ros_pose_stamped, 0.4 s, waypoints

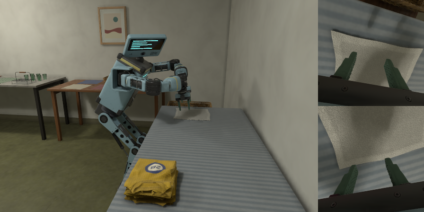R 523 -198 864, 17 0 -99, 99 1 17, 58. L 523 31 863, 18 0 -98, 98 1 18, 59. Base. Camera 603 -1878 1388, -16 94 -29, 99 16 -1
right_pose: {position: {x: 0.5225, y: -0.1981, z: 0.8642}, orientation: {x: 0.702, y: 0.708, z: 0.059, w: 0.058}}
right_gripper: {position: 0.0582}
left_pose: {position: {x: 0.5230, y: 0.0305, z: 0.8630}, orientation: {x: 0.702, y: 0.707, z: 0.062, w: 0.062}}
left_gripper: {position: 0.0589}
base: {forward: 0.0000, left: 0.0000, turn_left: 0.000}

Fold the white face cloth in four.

right_pose: {position: {x: 0.5672, y: -0.2008, z: 0.8716}, orientation: {x: 0.703, y: 0.711, z: 0.006, w: 0.007}}
right_gripper: {position: 0.0742}
left_pose: {position: {x: 0.5686, y: 0.0328, z: 0.8712}, orientation: {x: 0.704, y: 0.710, z: 0.009, w: 0.011}}
left_gripper: {position: 0.0744}
